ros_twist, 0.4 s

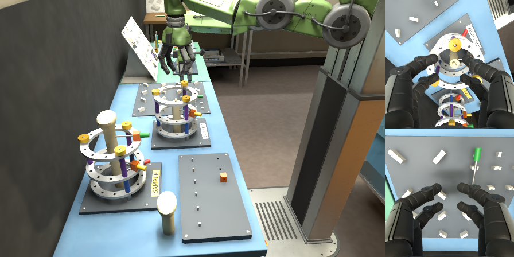R 469 -333 75, 0 0 -100, -3 100 0, 24, tips 18 -20 147, 18 20 146, -18 21 146, -18 -20 146. L 511 -42 226, 1 0 -100, -83 56 0, 38, tips 18 27 147, 18 -27 147, -18 -27 146, -18 27 146. Base. Camera 524 857 564, -6 -84 -54, -100 8 0

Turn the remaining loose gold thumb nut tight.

right_twist: {linear: {x: 0.000, y: 0.000, z: 0.000}, angular: {x: 0.00, y: 0.00, z: 0.00}}
right_gripper: {position: 0.025}
right_thumb: {thumb_x: 0.000, thumb_y: 0.000, thumb_z: 0.000}
right_index: {index_x: 0.000, index_y: 0.000, index_z: 0.000}
right_middle: {middle_x: 0.000, middle_y: 0.000, middle_z: 0.000}
right_ring: {ring_x: 0.000, ring_y: 0.000, ring_z: 0.000}
left_twist: {linear: {x: -0.041, y: -0.016, z: 0.002}, angular: {x: -0.02, y: -0.01, z: 1.59}}
left_gripper: {position: 0.038}
left_thumb: {thumb_x: 0.000, thumb_y: 0.000, thumb_z: 0.000}
left_index: {index_x: 0.000, index_y: 0.000, index_z: 0.000}
left_middle: {middle_x: 0.000, middle_y: 0.000, middle_z: 0.000}
left_ring: {ring_x: 0.000, ring_y: 0.000, ring_z: 0.000}
cmd_vel: {linear: {x: 0.000, y: 0.000}, angular: {z: 0.000}}
